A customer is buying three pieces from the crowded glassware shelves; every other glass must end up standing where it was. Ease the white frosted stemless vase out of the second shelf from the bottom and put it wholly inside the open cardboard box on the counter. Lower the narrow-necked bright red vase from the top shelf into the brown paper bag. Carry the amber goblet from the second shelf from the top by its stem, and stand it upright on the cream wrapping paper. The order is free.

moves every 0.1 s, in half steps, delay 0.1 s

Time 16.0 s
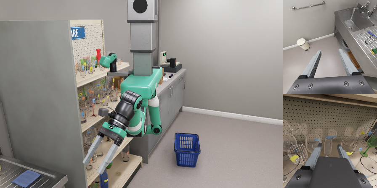C518 R410710685422528555558500582053e521696646 L453605402452569446423496564060e485607475

R440500552495494490500
R451504548495494490500
R459504542495494493500
R471502531497496495500
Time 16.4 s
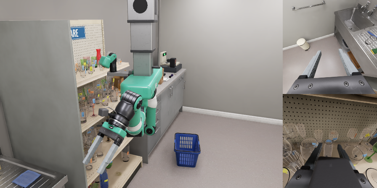C518 R401709692421534552555500583053e509698646 L453605402452569446423496564060e485607475

R479502522
hold
R495502506498500499500
hold
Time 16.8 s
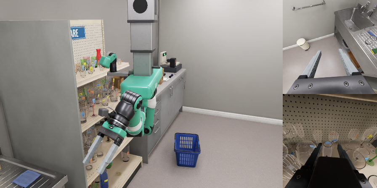C518 R397710696421536551554500584053e504698648 L453605402452569446423496564060e485607475

R500500500
hold
hold
R496502502
R489504507500498500500
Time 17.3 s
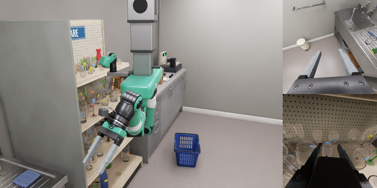C518 R397710696421536550554500584053e503698648 L453605402452569446423496564060e485607475

R477508512500496500500
R466512518500494500500
R454516524498494499500
R447522528497492497500
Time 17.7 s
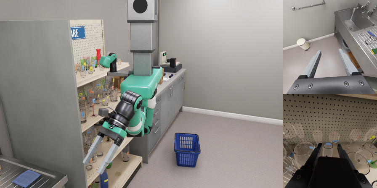C518 R393711698420536549552500585053e501697649 L453605402452569446423496564060e485607475

R445526527497492495500
R450532525497492495500
R459536520495494490500
R467542517495496488500
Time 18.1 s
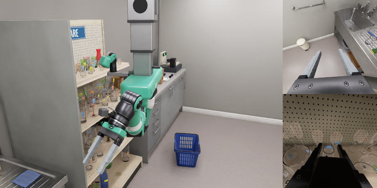C518 R385715702419539545548500587053e493696652 L453605402452569446423496564060e485607475

R474544512493496486500
R479544509492496485500
R484540507492498485500
R488534505492498488500
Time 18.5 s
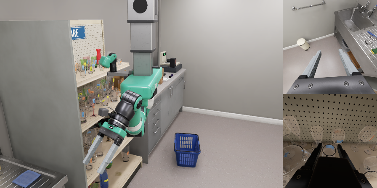C518 R381722704421546541547500589053e486694655 L453605402452569446423496564060e485607475

R490526505495498490500
R495520503
hold
hold
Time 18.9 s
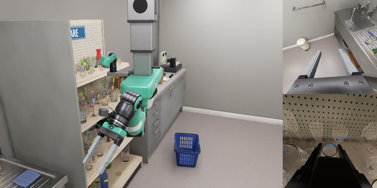C518 R379727705424551539546500589053e483693657 L453605402452569446423496564060e485607475

hold
hold
R500500500500500500460
R500500500500500500460
R500500500500500500460
